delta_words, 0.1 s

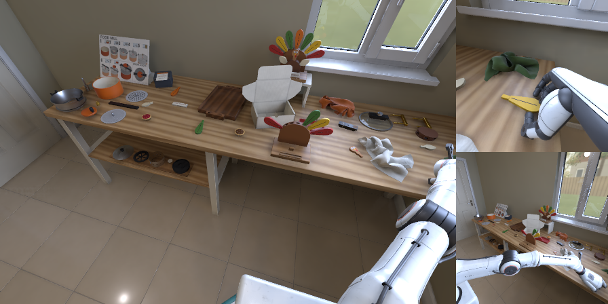R 969 778 531, 22 87 44, 93 -5 -37, 30, tips 23 31 156, 23 102 158, 9 62 105, -14 57 94, -30 56 85. Base. Camera 1600, 0 72 69, 100 0 0

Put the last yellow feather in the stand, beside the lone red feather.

R down 3 near 1 tipaway 0 open 1t500499500i500500500m500499499r500500500l500500499 B500500500
